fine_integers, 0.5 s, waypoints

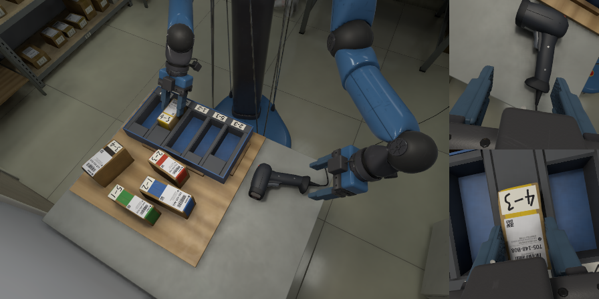R 365 -212 913, 47 -18 -87, -35 -94 0, 48. L 588 226 986, -2 -50 -87, -100 4 0, 70. Base. Camera 849 59 1604, -45 -10 -89, -15 99 -4
36550,-21172,91269,28982,-5256,7768,4837,58841,22604,98641,18853,-19600,4997,6996,0,0,0

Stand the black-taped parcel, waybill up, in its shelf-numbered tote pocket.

36569,-21168,92024,28979,-5247,7765,6378,58859,22610,98627,18852,-19599,4996,6996,11,1,0
